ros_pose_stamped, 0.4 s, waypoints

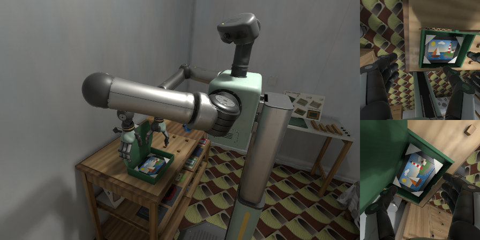R 466 -59 189, 5 4 -100, -82 -57 -6, 97, tips 0 -60 146, 23 55 147, 0 55 147, -23 55 147. L 499 137 231, -1 -14 -99, -1 -99 14, 98, tips 0 60 146, 23 -55 147, 0 -55 147, -23 -55 147. Base. Camera -8 762 798, 34 -84 -43, -92 -40 6
right_pose: {position: {x: 0.4658, y: -0.0589, z: 0.1887}, orientation: {x: -0.885, y: 0.464, z: -0.015, w: 0.027}}
right_gripper: {position: 0.0969}
right_thumb: {thumb_x: 0.0000, thumb_y: -0.0599, thumb_z: 0.1456}
right_index: {index_x: 0.0230, index_y: 0.0550, index_z: 0.1466}
right_middle: {middle_x: 0.0000, middle_y: 0.0547, middle_z: 0.1465}
right_ring: {ring_x: -0.0230, ring_y: 0.0554, ring_z: 0.1469}
left_pose: {position: {x: 0.4985, y: 0.1370, z: 0.2313}, orientation: {x: 0.998, y: -0.007, z: -0.003, w: 0.070}}
left_gripper: {position: 0.0978}
left_thumb: {thumb_x: 0.0000, thumb_y: 0.0602, thumb_z: 0.1456}
left_index: {index_x: 0.0230, index_y: -0.0553, index_z: 0.1469}
left_middle: {middle_x: 0.0000, middle_y: -0.0553, middle_z: 0.1469}
left_ring: {ring_x: -0.0230, ring_y: -0.0553, ring_z: 0.1469}
base: {forward: 0.0000, left: 0.0000, turn_left: 0.000}

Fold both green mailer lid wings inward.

right_pose: {position: {x: 0.4878, y: -0.1079, z: 0.2171}, orientation: {x: -0.982, y: 0.178, z: -0.010, w: 0.055}}
right_gripper: {position: 0.0806}
right_thumb: {thumb_x: 0.0000, thumb_y: -0.0522, thumb_z: 0.1449}
right_index: {index_x: 0.0230, index_y: 0.0478, index_z: 0.1465}
right_middle: {middle_x: 0.0000, middle_y: 0.0476, middle_z: 0.1465}
right_ring: {ring_x: -0.0230, ring_y: 0.0474, ring_z: 0.1469}
left_pose: {position: {x: 0.4989, y: 0.1373, z: 0.2315}, orientation: {x: 0.998, y: -0.007, z: -0.001, w: 0.070}}
left_gripper: {position: 0.0806}
left_thumb: {thumb_x: 0.0000, thumb_y: 0.0517, thumb_z: 0.1452}
left_index: {index_x: 0.0230, index_y: -0.0482, index_z: 0.1469}
left_middle: {middle_x: 0.0000, middle_y: -0.0482, middle_z: 0.1469}
left_ring: {ring_x: -0.0230, ring_y: -0.0482, ring_z: 0.1469}
base: {forward: -0.0001, left: -0.0002, turn_left: 0.000}
